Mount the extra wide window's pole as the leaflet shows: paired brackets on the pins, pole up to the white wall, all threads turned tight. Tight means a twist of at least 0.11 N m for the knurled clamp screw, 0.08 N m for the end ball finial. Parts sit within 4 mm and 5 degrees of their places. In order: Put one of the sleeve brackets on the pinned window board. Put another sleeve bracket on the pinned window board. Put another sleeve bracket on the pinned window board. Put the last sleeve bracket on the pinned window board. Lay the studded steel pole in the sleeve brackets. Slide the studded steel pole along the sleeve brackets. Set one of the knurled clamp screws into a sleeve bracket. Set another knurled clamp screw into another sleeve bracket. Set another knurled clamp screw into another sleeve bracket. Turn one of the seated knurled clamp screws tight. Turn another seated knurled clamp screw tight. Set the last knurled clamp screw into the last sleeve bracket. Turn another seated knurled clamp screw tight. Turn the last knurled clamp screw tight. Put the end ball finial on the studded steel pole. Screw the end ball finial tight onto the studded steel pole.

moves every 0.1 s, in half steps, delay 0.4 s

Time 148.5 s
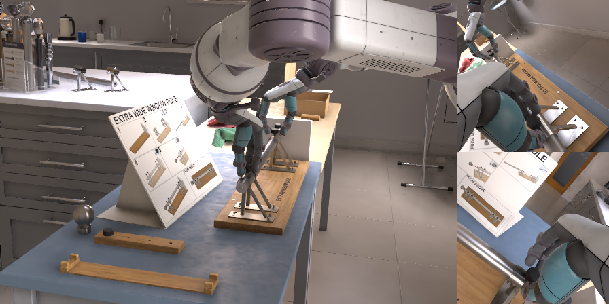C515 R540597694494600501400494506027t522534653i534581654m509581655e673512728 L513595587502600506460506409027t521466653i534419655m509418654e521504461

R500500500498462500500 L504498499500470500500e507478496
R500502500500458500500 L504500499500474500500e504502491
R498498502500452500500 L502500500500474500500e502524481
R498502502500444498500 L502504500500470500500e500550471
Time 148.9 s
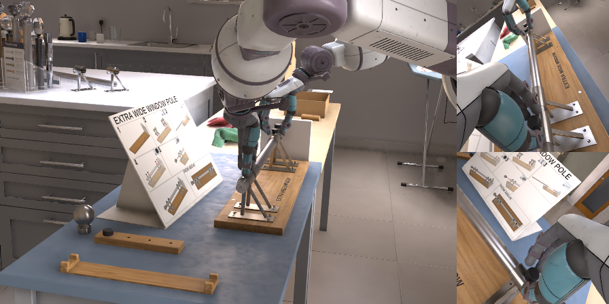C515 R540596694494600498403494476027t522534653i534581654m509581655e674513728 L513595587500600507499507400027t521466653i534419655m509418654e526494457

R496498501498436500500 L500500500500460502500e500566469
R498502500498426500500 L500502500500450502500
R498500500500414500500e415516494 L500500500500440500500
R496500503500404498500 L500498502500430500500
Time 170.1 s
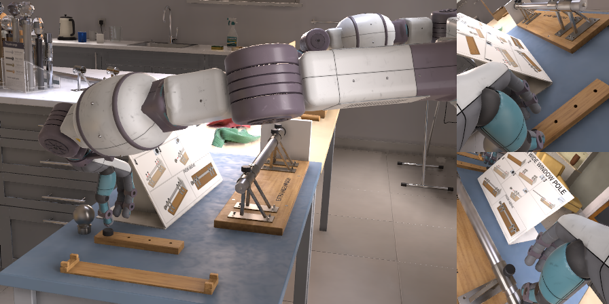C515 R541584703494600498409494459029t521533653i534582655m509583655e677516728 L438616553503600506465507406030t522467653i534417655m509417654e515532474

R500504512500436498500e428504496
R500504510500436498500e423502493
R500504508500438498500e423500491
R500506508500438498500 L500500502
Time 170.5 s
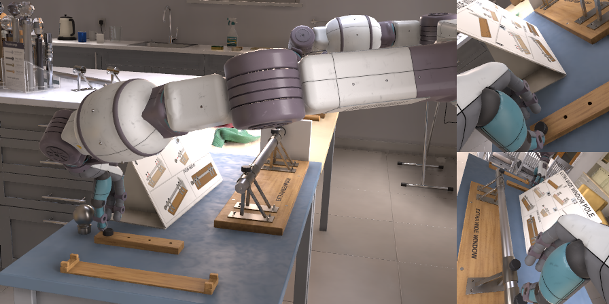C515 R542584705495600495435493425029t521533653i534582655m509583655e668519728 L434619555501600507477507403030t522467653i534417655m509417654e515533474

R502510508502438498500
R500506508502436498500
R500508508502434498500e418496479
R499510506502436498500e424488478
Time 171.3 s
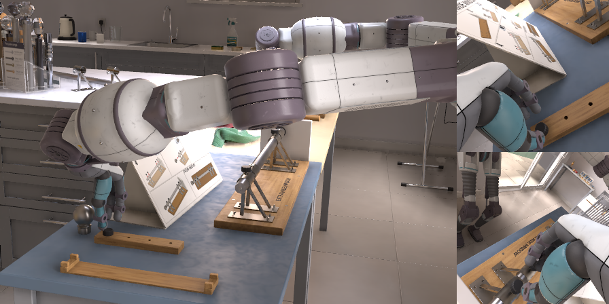C515 R543586709500600491519492402029t521533653i534582655m509583655e640521724 L435619555501600507477507403030t522467653i534417655m509417654e515533473

R501510504502434498500e455494480
R498510502504440497500e464494483
R500510502504446499500e469482486
R498504502504458499500e479476488
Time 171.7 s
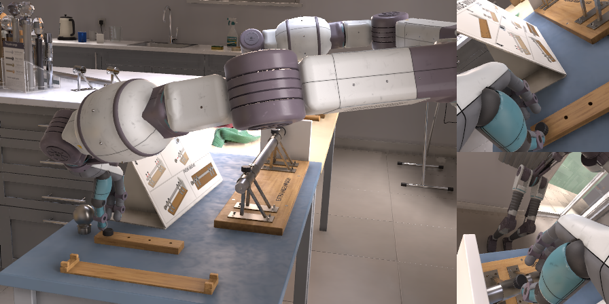C515 R543588711503600493560492420029t521533653i534582655m509583655e627520719 L434619555501600507477507403030t522467653i534417655m509417654e515533473

R500502502504472499500
R502504502502486498500e493492495
hold
R498500500500498500500
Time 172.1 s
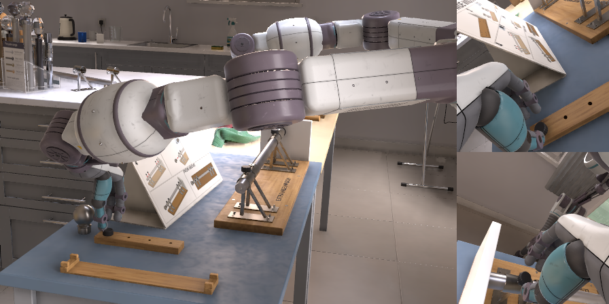C515 R543590711506600494585492448029t521533653i534582655m509583655e620518716 L435619555501600507477507403030t522467653i534417655m509417654e515533473

hold
R500500500
Le499508494
Re500502502 L500508498
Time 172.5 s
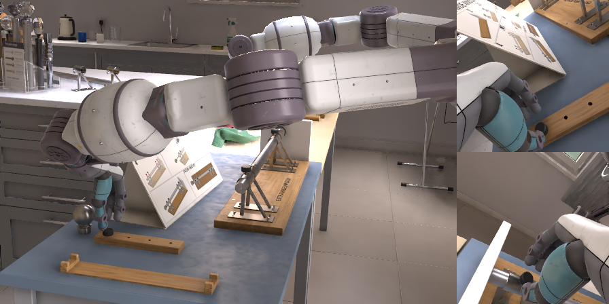C515 R543591712507600496593492464029t521533653i534582655m509583655e618515715 L435619555501600507477507403030t522467653i534417655m509417654e515533473

L500522498
L498524500
L502532498i500502500m500501500
L500522498t500496500i500505500m500504500
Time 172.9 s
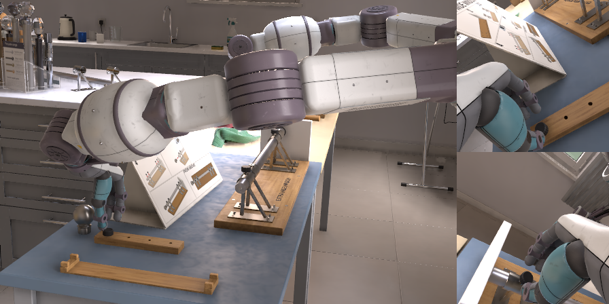C515 R543591712507600497593493465029t521533653i534582655m509583655e618516715 L434619555501600507477507403030t522467653i534417655m509417654e515534473

Li500506500m500505500
Lt500496500i500506500m500505500
Lt500496500i500501500m500505500
Lm500505500
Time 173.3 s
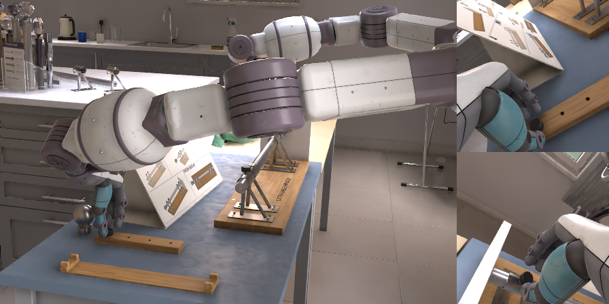C515 R543591712507600497593492465029t521533653i534582655m509583655e618516715 L435624555501600507477507403029t522467653i534417655m509417654e515537474

Lt500496500m500505500
Lt500499500i500502500m500501500
Lt500496499i500504499m500501499
L500502500t500494498i499505499m500502498
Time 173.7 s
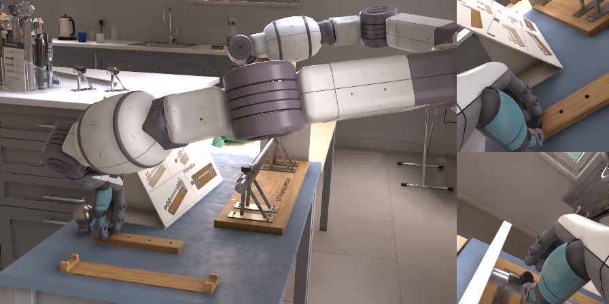C515 R543591712507600497593492465029t521533653i534582655m509583655e618516715 L434625555501600507477507403019t522463653i534423655m509423654e515538474

Li499505499m500503499
L500498500t500495499i499504499
L500494500m500503499
L500486500i500503499
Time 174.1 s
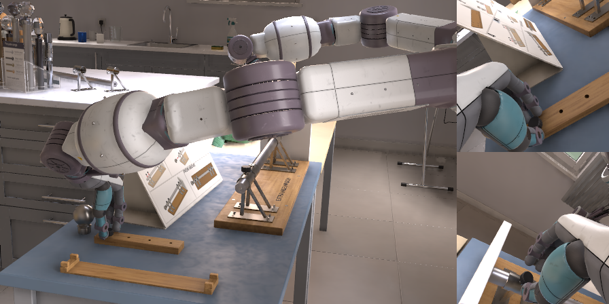C515 R543591712507600497593492465029t521533653i534582655m509583655e618516715 L434624555501600507477507403017t522462653i534423655m509425655e515538474

L500478500
L500472500
L500472500
L500482500
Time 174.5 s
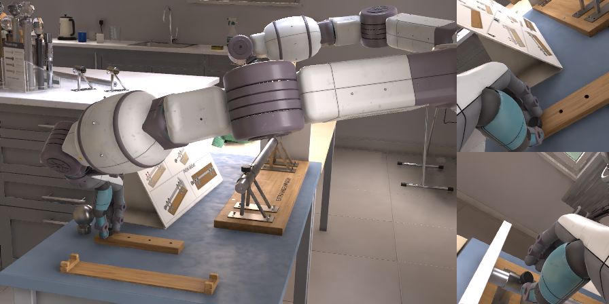C515 R543591712507600497593492465029t521533653i534582655m509583655e618516715 L434624555501600507477507403016t521461653i533425655m509425655e515537474

L500492500502500498500
hold
hold
L508492498500492500500
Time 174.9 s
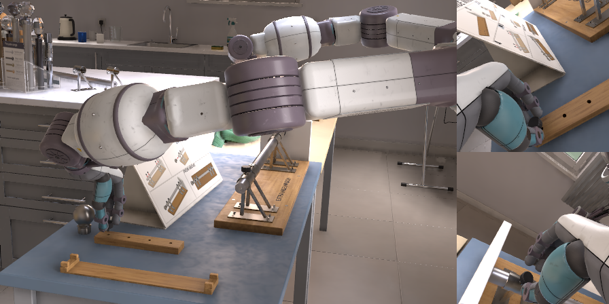C515 R543591712507600497593492465029t521533653i534582655m509583655e618516715 L434619555501600507477507403016t521461653i534425655m509425654e515535472

L517478495500482500500
L531460490500468500500
L543450490500458500500
L556442493500448502500t501493498e548436401
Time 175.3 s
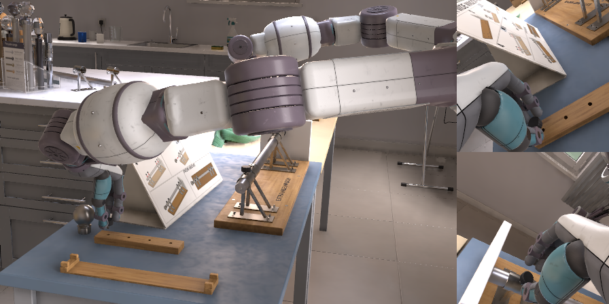C515 R543591712507600497593492465029t521533653i534582655m509583655e618516715 L434618555502600508477508403016t521461653i534425655m509425654e515535472

L565440497500444502500t501492498i499503499m500503499
L564444504502446500500
L559456509502452500500
L555464512502458500500
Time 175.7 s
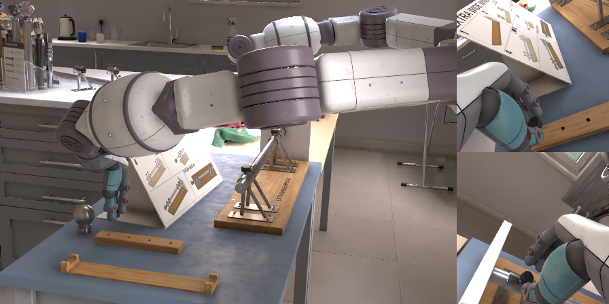C515 R543591712507600497593492465029t521533653i534582655m509583655e618516715 L440612553500600507497507400016t521461653i534425655m509425654e520529459

L552470514502462498500e526440477
L550472515502464498500e519456484
L548474517500464498500e517482482
L551476519500462500500e513506483
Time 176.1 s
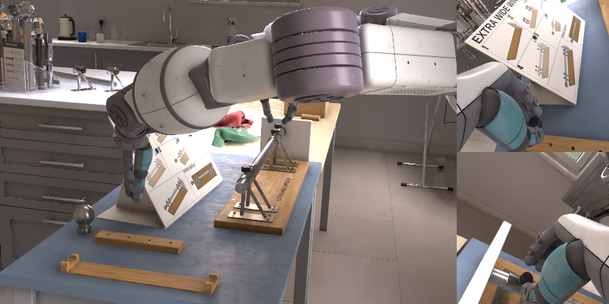C515 R543591712507600496593492465029t521533653i534582655m509583655e618516715 L453601554497600507534508406016t522461653i534425655m509425654e530516443

L553476520500458500500e509506486
L554470524500456500500
L563474530500452500500
L573478539500444500500
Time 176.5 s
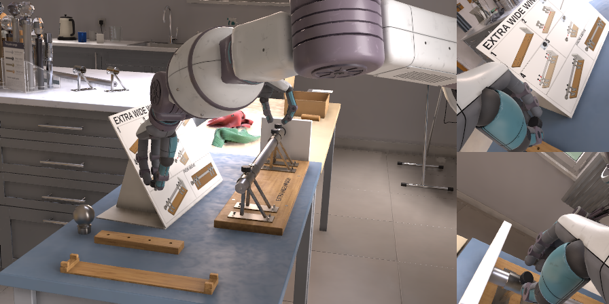C515 R543591712507600497593492465029t521533653i534582655m509583655e618516715 L463595557496600507557508418016t522461653i534425655m509425654e535507439

L578474546500438500500e463474560
L581474551498436500500
L582478553498436500500
L576482554498440500500e440460630
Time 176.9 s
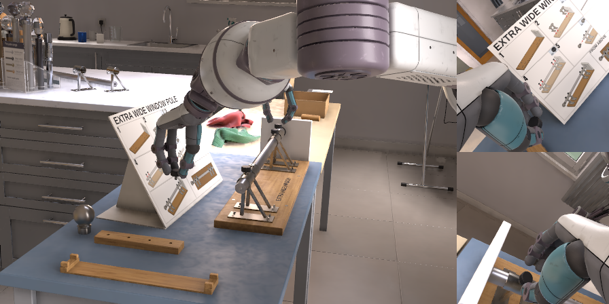C515 R543591712507600497593492465029t521533653i534582655m509583655e618516715 L473590561494600506577508436016t522461653i534425655m509425654e536508438

L574490557498440498500e441460644
L574494563497438496500e445462666
L573498569497436496500
L568502574496436499500
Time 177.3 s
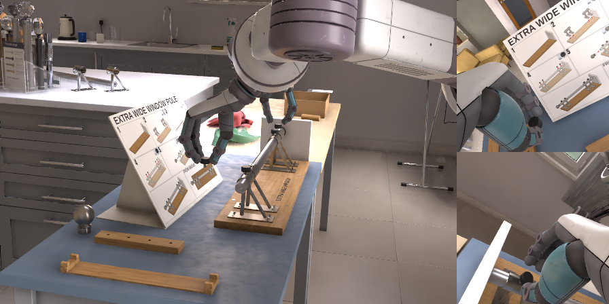C515 R543591712507600497593492465029t521533653i534582655m509583655e618516715 L491584571492600504598509480016t522461653i534425655m509425654e527503452

L562510578495436497500e478482688
L552518579495438497500e501452691
L539522574498444498500e517444670
L526526560498456498500e517470629
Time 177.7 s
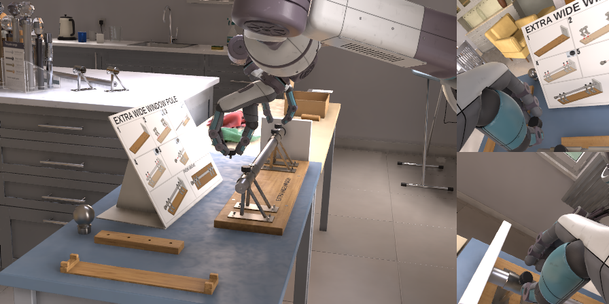C515 R543591712507600497593492465029t521533653i534582655m509583655e618516715 L506582584492600501597508523016t522461653i534425655m509425654e515496482

L514526540498470498500e508502580
L504522520498484498500e503512544
L501516506500492498500e500510518
Lt501494499e499506504
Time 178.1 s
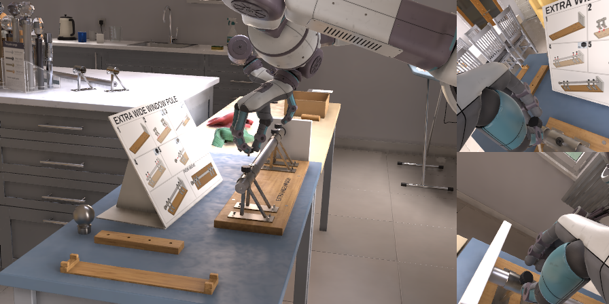C515 R543591712507600497593492465029t521533653i534582655m509583655e618516715 L516585599493600497578507562016t522461653i534425655m509425654e514489518

Lt501495499i500502500
hold
hold
L498502500t500495499
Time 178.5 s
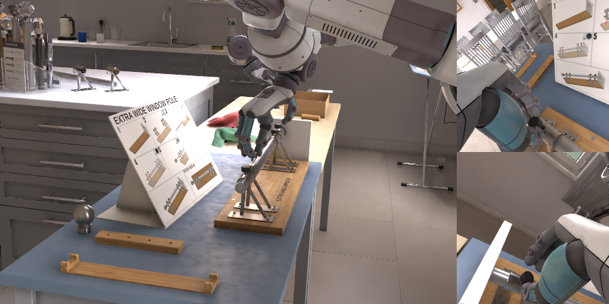C515 R543591712507600497593492465029t521533653i534582655m509583655e618516715 L518590604495600495568508573016t522461653i534425655m509425654e515490530

L498504500
L498508500
L498510500
L498512500
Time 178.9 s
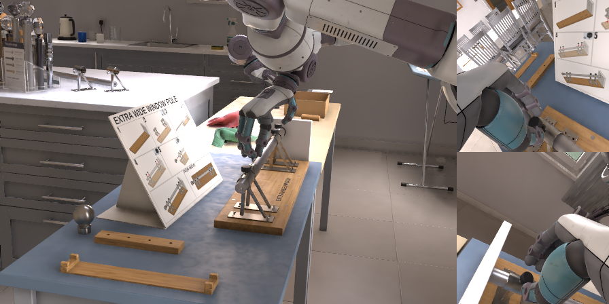C515 R543591712507600497593492465029t521533653i534582655m509583655e618516715 L518590605495600495568507573016t522461653i534424655m509425654e514490530

L500512500
L500510500
L500506500
hold
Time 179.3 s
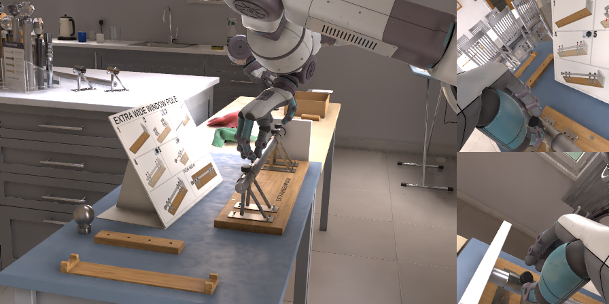C515 R543591712507600497593492465029t521533653i534582655m509583655e618516715 L518591605495600495568507573016t522461653i534425655m509425654e514491530

hold
R500510500 L500502500t500493498i499503499
R500520500 L500506500502500498500t500490497i499505498m499505498
R500526500
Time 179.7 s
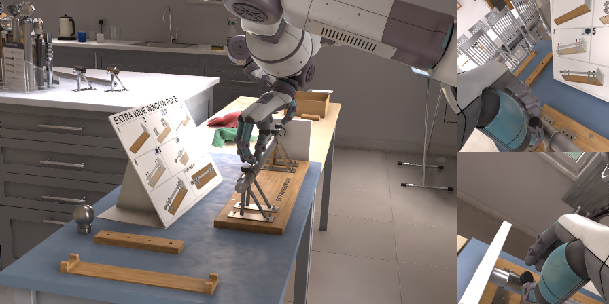C515 R543591712507600497593492465029t521533653i534582655m509583655e618516715 L518594605495600495568507573016t522461653i534425655m509425655e514493530

R498522500t500501500i500498500m500497500 Lt500490497
R498516500t500505500i500495500m500494500 Lt501489497i499506499m500506498
Ri500495500 Lt501487496i499507498m500507497
R500500500t500504500i500494500m500494500
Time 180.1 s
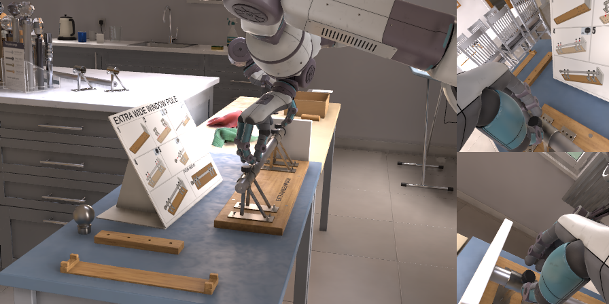C515 R543594712507600497593492465029t521533653i534582655m509583655e618517715 L518594605496600496568506573015t522460653i534425655m509425654e514493530

Rt500504500i500494500m500494500
Rt500504500i499499499m500494499
R498500500500506500500t500499500i499498499m500498499 L502504500500506500500
R498500502500528500500t500505499i499496499m499497498e505500503 L502504500500530500500
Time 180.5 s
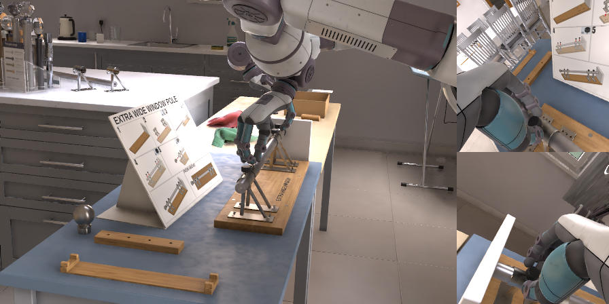C515 R543596712507600497593492465020t521537653i534578655m509578655e617519715 L518594605496600496568506573014t522459653i534425655m509426654e514493530

R500500502500556500500t501510497i499493498m499495497 L502504500500558500500e501478465
R503500504500582500500 L502504498500586500500
R502502502500600500500t502511497m500494498e563514528 L502504498500604500500e501472412
R503500504500608502500t502512497i499494499m500494498 L499504496500612500500e505474389
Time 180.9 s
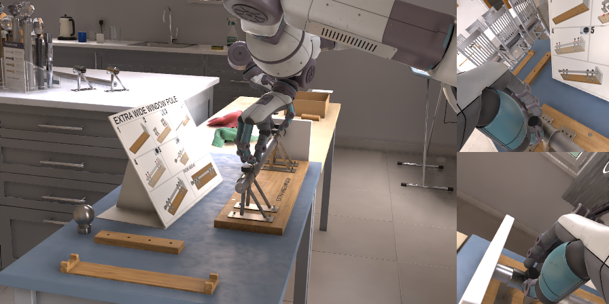C515 R543596712507600496592492462017t521538653i534576655m510575655e618519715 L518594605495600496571506571014t522459653i534425655m509426654e514493529

R502500502498610502500t502512496i499493498m500493497 L499502496502614500500
R502500502498610502500e617504536 L499502496502614500500e510500353
R502500502498610502500i499494498 L499504496502614500500e517504358
R502498502498608502500 L499504496502610500500e524496375
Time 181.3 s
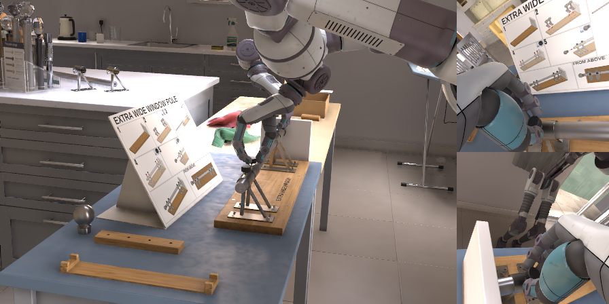C515 R543596712505600495562493422014t521540653i534575654m509575654e625520718 L518594604494600498596507526014t522459653i534425655m509426654e514488518

R504500501498606502500 L500504498502604498500
R504500501499598504500e616494510 L500504498502594498500e527464452
R502498502499586504500 L500504500504584497500
R502498500499574504500 L500504500502564498500
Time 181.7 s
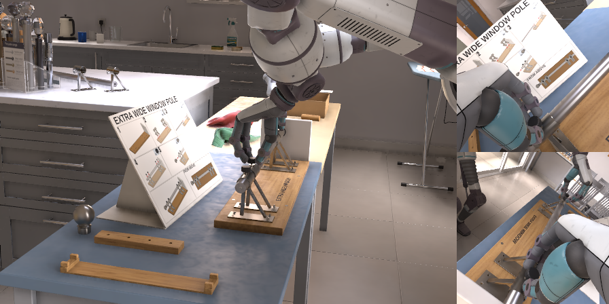C515 R543596712501600494490494401014t521539653i534574654m510574654e646520725 L518594604494600502586507449014t522460653i534425655m509426654e517486492

R502500500499568504500 L498502500502544498500e517450533
R502500500500560502500e548482497 L498502500500530498500e505484513
R502498498500554502500 L498504498500522498500e498502498
R499498496500548502500 L498504500500520500500e493514497
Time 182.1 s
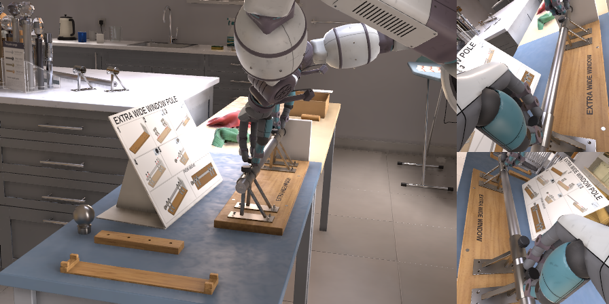C515 R544596712497600495429495429014t521539652i534574654m510574654e669519728 L518594604497600506535507407014t522459652i534425655m508426654e522478482

R500498498500546502500e524500497 L500502500500518500500t500489497m500505498e491522487
R500498500502544502500 L500504502500524500500t500487497m500506498e480564461
R500500500502544502500 L500504502500532500500
R499500496500544500500 L498504498500542498500
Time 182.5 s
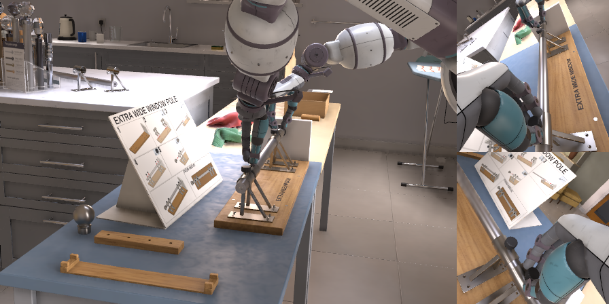C515 R544597711495600497405494470014t521540652i534574654m510574654e678516728 L517594604499600507509507401014t522459652i534425655m508426654e524471486

R499500496500546500500 L497504496500550498500
R498500500500552500500t503513497m499494498 L498504500502560498500e476614482
R500500502500556500500 L498504502502572500500
R500500498502564500500 L498504502500584500500e473578548
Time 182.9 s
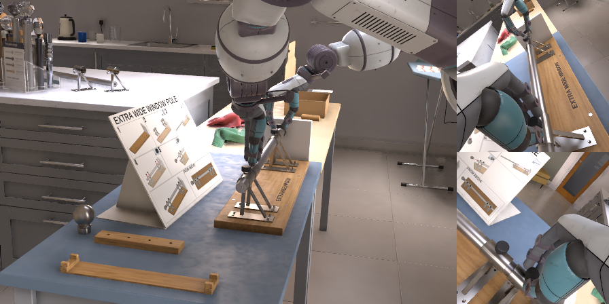C515 R544597712494600499400494497014t521540652i534574654m510574654e682516728 L518594605499600507494507400014t522460653i534426654m509426654e521483478

R498500498502572500500 L498504502498596498500e469558581
R495500497502582500500 L499504504498606498500e469542604
R498500498500590498500 L501504504498612498500e473524623
R498500498502598498500 L501504504498614500500
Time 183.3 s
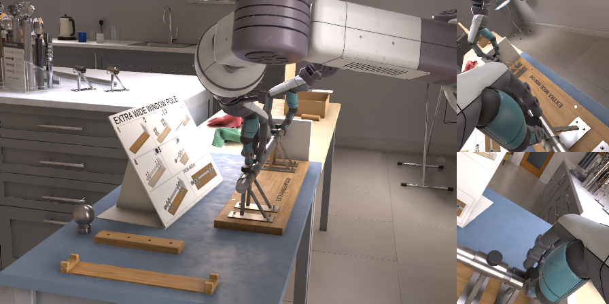C515 R544597711494600501408494538014t521540653i534574654m509574654e681516728 L517594604502600507448507415014t522460653i534425655m509426654e516507473

R496500499502604498500e367482485 L501504504498614500500e487506631
R495500497502608498500e361480476 L501504504496614501500e494498627
R496500499501608496500e364480470 L503504504496614503500e501490618
R498500498501608496500 L503504504494614503500e506488605
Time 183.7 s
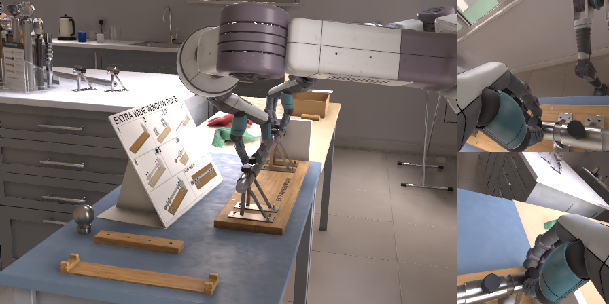C515 R544597711496600504445495583014t521540653i534574654m509574654e668515728 L517594604506600504404507473014t522460653i534425655m509426654e510516491

R498500498501610496500e389506465 L503504504496614503500e511466598
R498500498499600496500e403486464 L502504502497604505500e515446579
R498500498499584496500e424472466 L504504501497588505500
R498498498499558496500e448472474 L502504500497560505500
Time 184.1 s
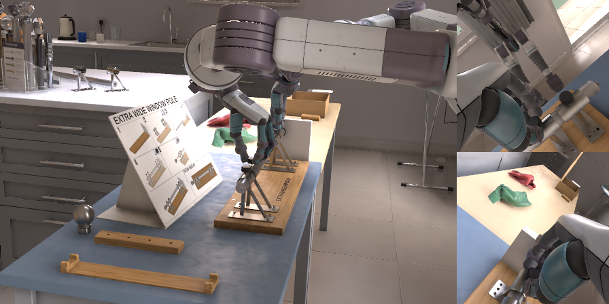C515 R543597711500600505517495598014t521539653i534574654m509574654e643511724 L517594605507600500414506550014t522460653i534425655m509426654e508517515

R498498498499528496500 L500504500496530503500
hold
hold
hold
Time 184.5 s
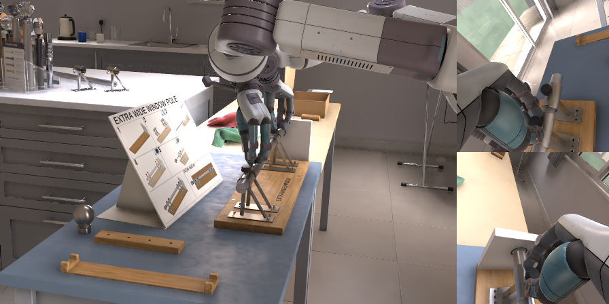C515 R543597711504600504573494568014t521540653i534574654m509574654e624509717 L517594605503600495465506593013t523460653i534425655m509427654e510509530

hold
Lt498487496m500505498
hold
hold
Rt502509498i499496499m500496499 Lt499491497i499505498m500504498
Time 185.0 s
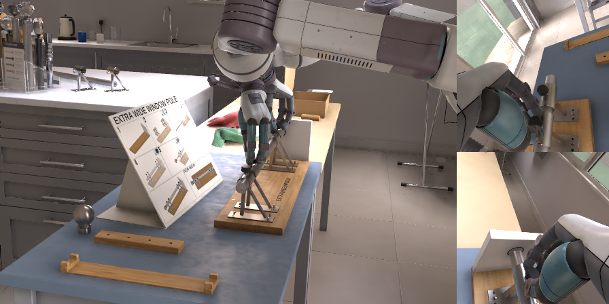C515 R543597711506600504577493563014t521540653i534574654m509574654e621507715 L517594605503600494472506596013t523459653i534425655m509426654e511508532

Rt500503500i500499500m500499500 Lt500498500i500501500m500501500
Rt500499500i500501500m500501500 Lt500501500i500499500m499500500
R500498500500496500500 L500504498500494502500m500499500
R500498500500472500500t500499499m500501499 L498504498500470502500t500501500i500499500
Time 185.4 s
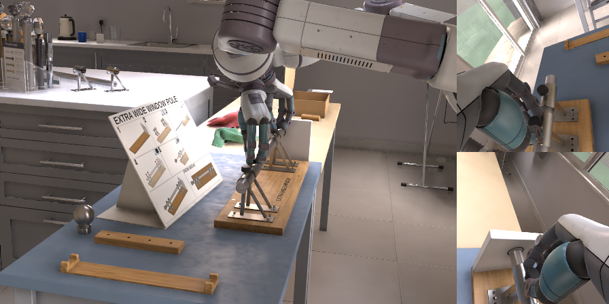C515 R543596711506600504577493563015t521539653i534575655m509575655e621507715 L517594605503600494472506596014t522460653i534425655m509426654e511508532

R500498498500444500500t500499500i500501500 L498502498500442502500i500499500m500498500e494516479
R502500498500416500500t500497500i500503500m500503500e555476520 L495500497500416500500t500503500i500497500m500496500e491516465
R502498500500400500500t500495500i500506500m500507500 L497500496500398500500t500505500i499494500m500493500e491512443
R504498499498392502500t500497500m500507500 L495500497500390500500t500505500i499495500m500495500
R504500499498390502500m500504500e617496534 L497500496500388500500t499502500i499498500e491514402
R506502499498390502500m500501500 L497500496502388500500e497504391
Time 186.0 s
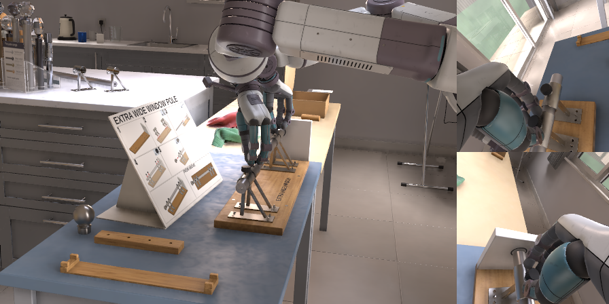C515 R543596711506600504569493572018t521537653i534576655m509576655e624506716 L517595605503600495459506591018t522462653i535423655m509425654e510510530

R504500499498392502500m500499500 L499498496502388500500m501500500
R506500499498396502500e644560527 L499498494502388500500e509498372
R504500501498402502500m500499500e634574519 L499500494502388500500e518484374
R505502505498410502500 L499498496504390499500e525470379
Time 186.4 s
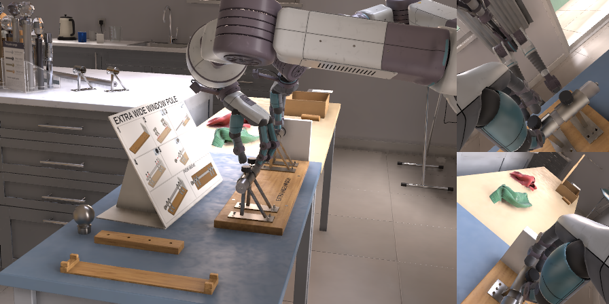C515 R543596711501600506495494600028t521534653i534581655m509583655e642503722 L517595605506600498406506533028t522466653i534418655m508419654e508513516

R502500508496420503500 L502498498504392499500
R501500504496430503500 L502498498504402499500
R501500504496438503500 L502498498504412501500e531424451
R499502504496448503500 L502498498502426502500e528416476
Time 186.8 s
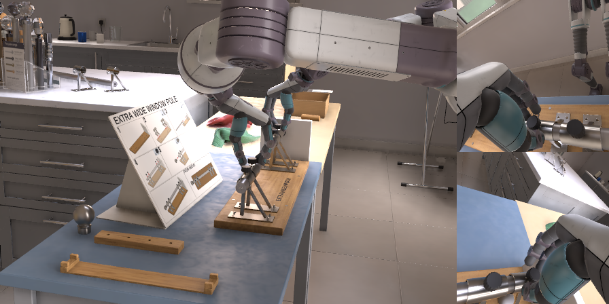C515 R543596710498600505435495576028t521534653i534582655m509582654e668511727 L517595604505600502407505465027t521466653i533418655m509419654e510511492

R499502506496456501500e515514501 L504498501502438502500
R499500504496458501500 L504500501502452502500e525400534
R501502504496460501500 L502498502500462502500e527392554
R498500502498460500500 L500498498500470502500e526408550
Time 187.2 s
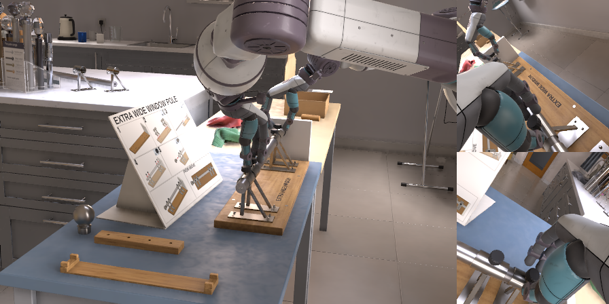C515 R544596711495600503403495525028t521534653i534582655m509582654e680515728 L517595604503600506460506408027t521466653i533418655m509419654e516500476

R500500500498460500500 L500498498500478502500e519438535
R500500500500456500500 L502500498500482500500e506484511
R498500502500452500500 L502500500500482498500
R498502502500446500500 L502502500500470500500
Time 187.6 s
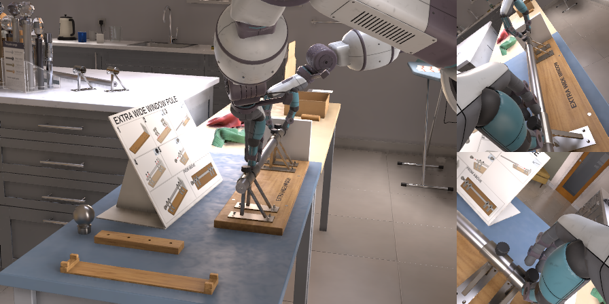C515 R544596711494600499400494494027t521534653i534582655m509582654e682517728 L517595604500600507496507400027t521466653i533418655m509419654e521480481

R498500500498442500500 L500502500500456500500e472636420
R498500498500432498500 L498500498500440502500
R496500501500420498500 L498498498500428502500
R496502503500408498500e400508497 L501498504500418502500e476556523
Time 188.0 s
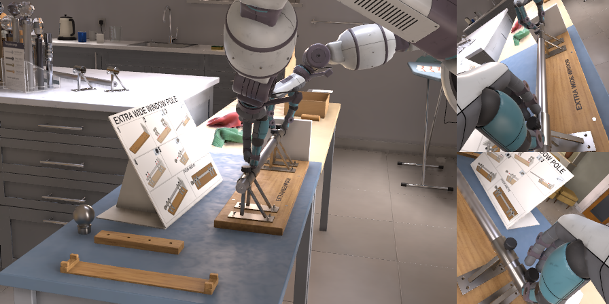C515 R544596711494600497407494464027t521534653i534582655m509582654e679518728 L518595604499600507511507401027t521466653i533418655m509419654e523475483

R499504504500400498500 L501500506500412502500e473532560
R496502503500394498500 L501500506500404502500e470516596
R496502501500390498500 L503502504500396502500e469508622
R496502499502390498500 L503504504498392500500e473506642
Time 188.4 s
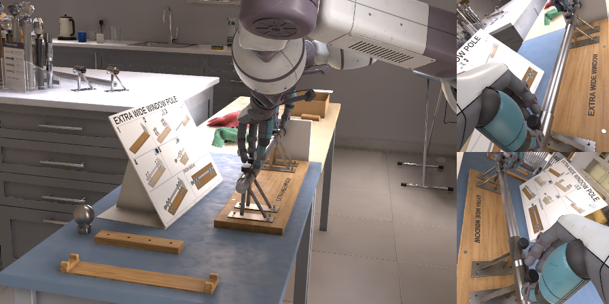C515 R543596711495600495434493425027t521534653i534582655m509582654e668522728 L518595603497600506548506413027t521466653i533418655m509419654e518498472

R498504498503390495500e375494463 L505506503496390501500e485496654
R496496501504390497500e386478461 L503498506496390501500e493494650
R498498498506390497500i499499500m500499500 L503502504494390501500t500499500i500501500e498502637
R498498498506400497500t500504500i499495500m500496500 L502502502494400499500t500496500i500505500m500504500
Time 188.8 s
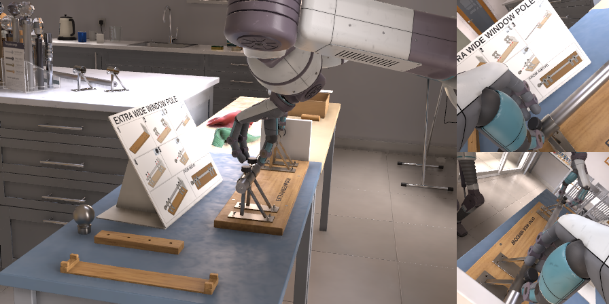C515 R543596712498600492501492400027t521534653i534582655m509582654e645522725 L517594604494600505592507462027t521466653i533418655m509419654e513502488

R498496498506414497500m500495500 L502500502494414499500t500495500i500506500m500505500
R500498500506444497500t500504500i500494500m500495500e477496488 L502500500496444499500t500495500i500506500e526424579
Rt500504500i500494500m500495500e486488492 Lt500495500i500506500m500505500
R503498504t500504500i500499500m500495500 L502492502498494500500t500501500i500506500m500505500
